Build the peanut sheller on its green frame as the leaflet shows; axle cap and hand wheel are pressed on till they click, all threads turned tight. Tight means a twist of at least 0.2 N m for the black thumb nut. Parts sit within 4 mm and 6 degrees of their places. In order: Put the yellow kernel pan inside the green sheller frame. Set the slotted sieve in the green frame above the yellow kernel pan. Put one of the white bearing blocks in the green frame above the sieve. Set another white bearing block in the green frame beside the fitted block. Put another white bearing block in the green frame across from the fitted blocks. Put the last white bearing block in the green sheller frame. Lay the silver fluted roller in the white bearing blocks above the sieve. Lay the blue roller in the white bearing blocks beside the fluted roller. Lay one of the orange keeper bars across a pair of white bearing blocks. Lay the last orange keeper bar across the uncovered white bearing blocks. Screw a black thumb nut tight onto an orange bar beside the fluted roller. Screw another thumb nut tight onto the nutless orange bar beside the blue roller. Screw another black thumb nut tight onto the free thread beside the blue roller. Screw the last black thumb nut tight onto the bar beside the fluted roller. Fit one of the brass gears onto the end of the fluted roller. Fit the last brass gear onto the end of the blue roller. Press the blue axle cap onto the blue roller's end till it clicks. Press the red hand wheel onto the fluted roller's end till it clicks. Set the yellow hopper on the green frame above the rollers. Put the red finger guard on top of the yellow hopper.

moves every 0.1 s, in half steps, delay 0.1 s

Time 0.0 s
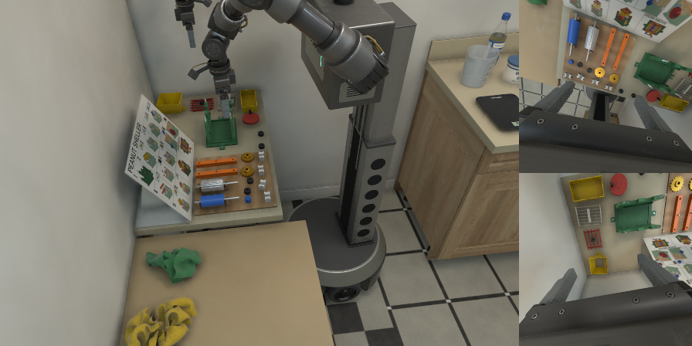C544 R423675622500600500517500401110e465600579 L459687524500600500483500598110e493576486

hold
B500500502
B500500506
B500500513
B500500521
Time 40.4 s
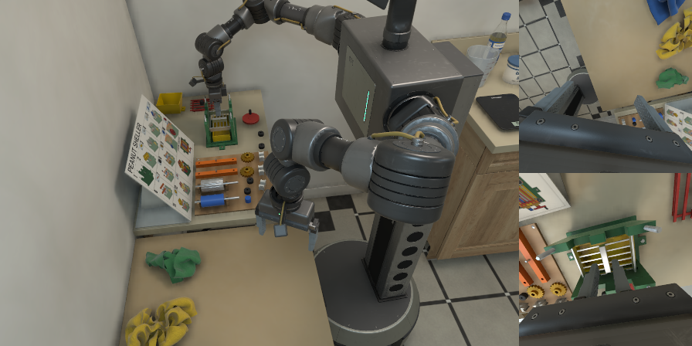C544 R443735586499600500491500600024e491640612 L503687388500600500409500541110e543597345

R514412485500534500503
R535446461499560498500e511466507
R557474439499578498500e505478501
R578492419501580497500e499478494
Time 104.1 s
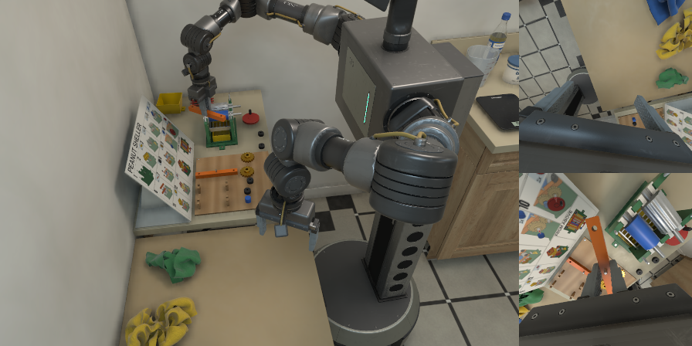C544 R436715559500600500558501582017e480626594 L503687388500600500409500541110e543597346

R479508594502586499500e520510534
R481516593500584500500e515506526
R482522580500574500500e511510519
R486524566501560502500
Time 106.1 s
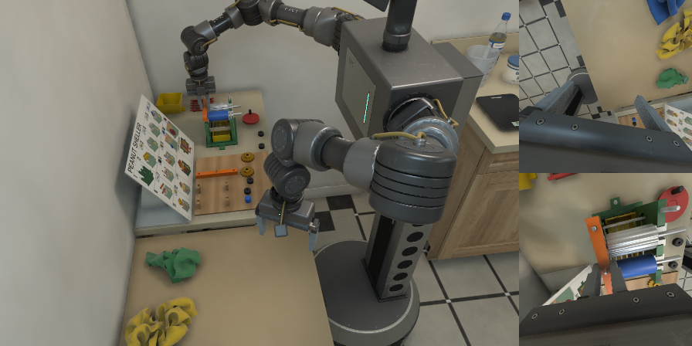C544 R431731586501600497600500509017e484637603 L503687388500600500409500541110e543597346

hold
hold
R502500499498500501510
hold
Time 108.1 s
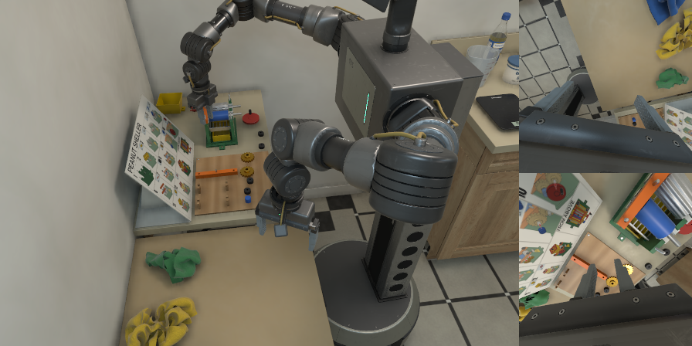C544 R438719546501600499551500586032e478626589 L503687388500600500409500541110e543597346

R521546390501418502500e468512414
R518578413500438500500
R512598437500460500500
R509604460500476500500
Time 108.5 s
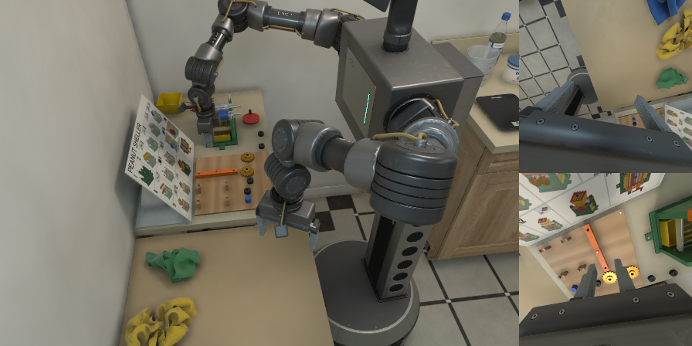C544 R442731525500600500503500600032e471629572 L503687387500600500409500541110e543597346

R505592476498484501500
R503572486498490501500
R502552492498494501500
R501528495
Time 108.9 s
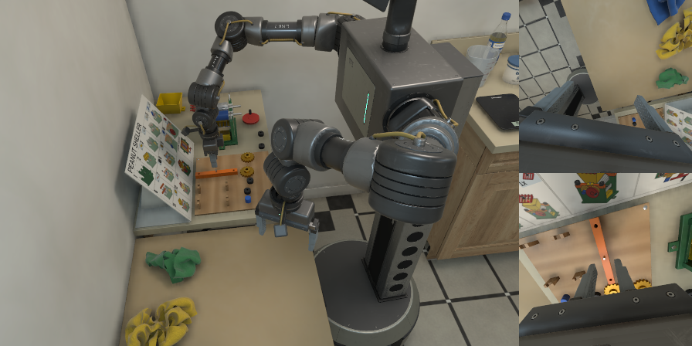C544 R443747521500600500493500600032e468642564 L503687388500600500409500541110e543597346

hold
hold
hold
R500512500
R500528500
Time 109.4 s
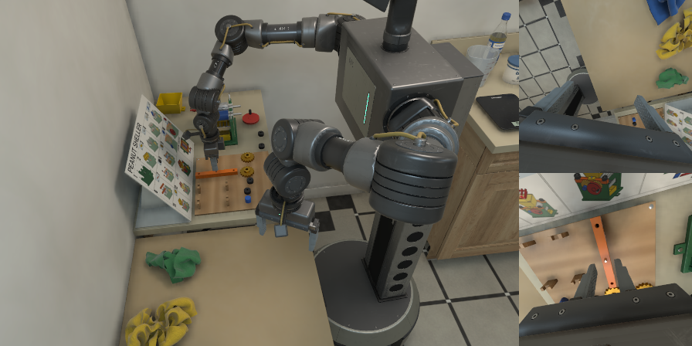C544 R443750520500600500492500600032e468644563 L503687388500600500409500541110e543597346

R500538500
R498538501
R501534502
R501526502
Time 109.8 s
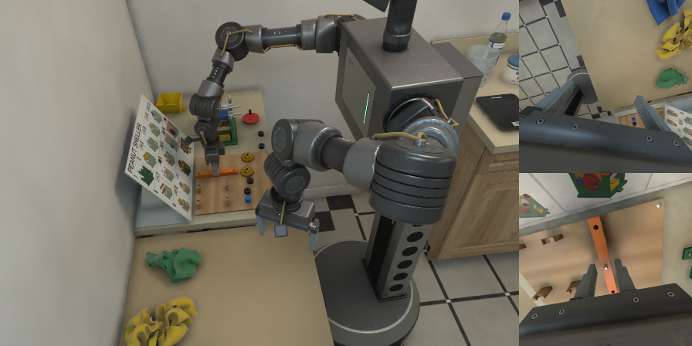C544 R443758520500600500492500600032e468649561 L503687388500600500409500541110e543597346

R502514499
hold
hold
hold
R500500500500500500468
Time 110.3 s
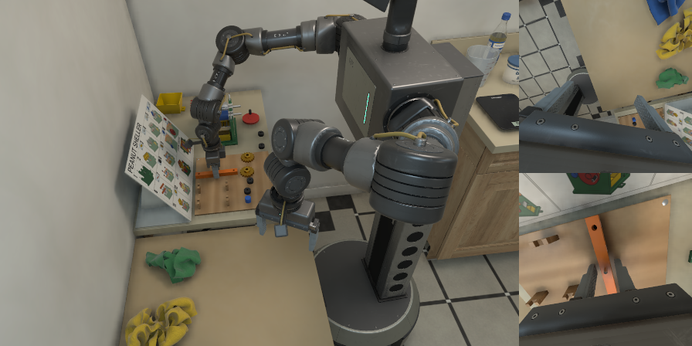C544 R443760520500600500492500600032e468652561 L503687388500600500409500541110e543597346

hold
hold
hold
hold
hold
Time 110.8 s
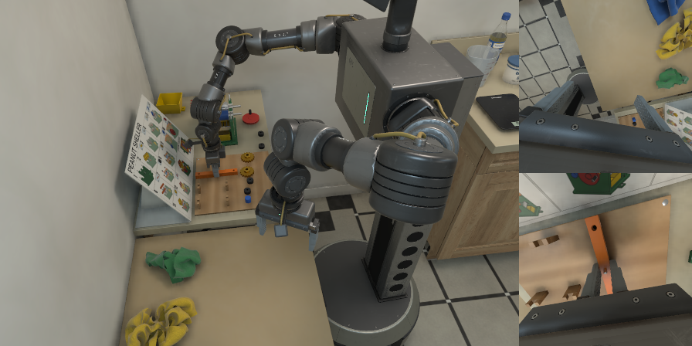C544 R443760520500600500492500600017e468652561 L503687388500600500409500541110e543597346

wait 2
R499472503500498500500
R501440506500496500500e498452515
R501402513500492500500e501422530
R505384525500486500500e507406540
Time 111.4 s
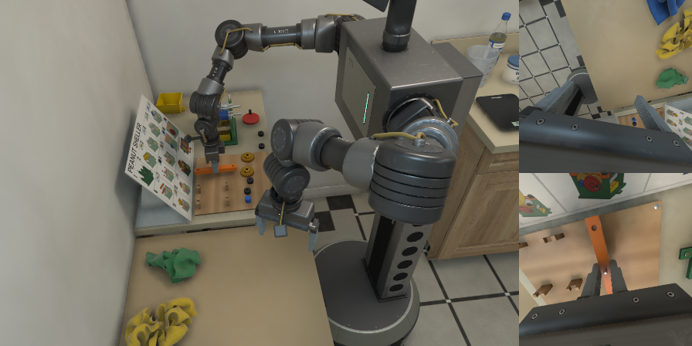C544 R443753521500600500490500599017e468648562 L503687388500600500409500541110e543597346

R508372537500478500500
R512376551502472499500
R514398575502452499500
R518424596502432499500e541450597
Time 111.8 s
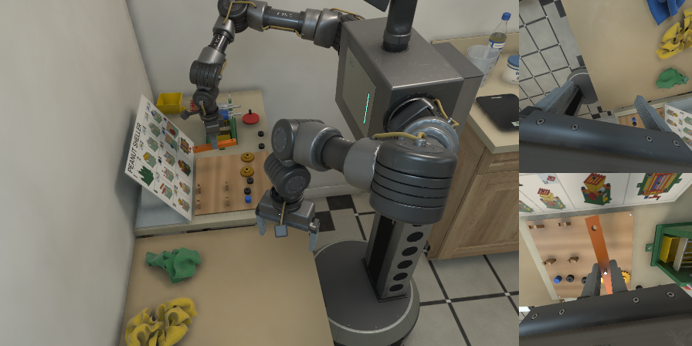C544 R445729529499600500474500596017e471629572 L503687388500600500409500541110e543597346

R523454617499418498500e549476610
R524472630499414498500e557498620
R525488636500418500500
R526496634502422499500e566510603
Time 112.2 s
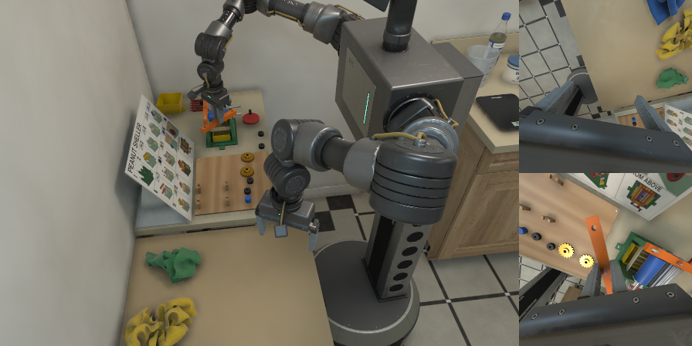C544 R449720552500600499426500567017e481622593 L503687388500600500409500541110e543597346

R525498632502424499500e568518595
R525500625502424499500e569516585
R520500600500428500500e558504563
R513502573500436500500e541504541
